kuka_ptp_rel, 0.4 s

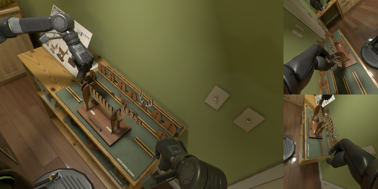R joints 95 86 -78 110 114 -73 -30, 375 -350 1155, 0 0 -100, 57 82 0, 5, tips 15 32 124, 16 62 126, 7 43 74, -10 40 66, -21 39 59. L joints 84 52 -73 99 113 -74 -41, 437 162 1115, -1 -1 -100, -7 100 -1, 0, tips 15 -39 125, 16 -56 126, 7 -44 64, -10 -42 58, -22 -41 52. Torso joints 380. Base. Camera 145 -382 1703, 54 36 -76, 68 -72 14

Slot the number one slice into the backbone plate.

R: GRIP(5.2)
L: PTP_REL {A1 -1.29, A2 -0.23, A3 0.17, A4 -0.89, A5 0.71, A6 -0.05, A7 -2.51}
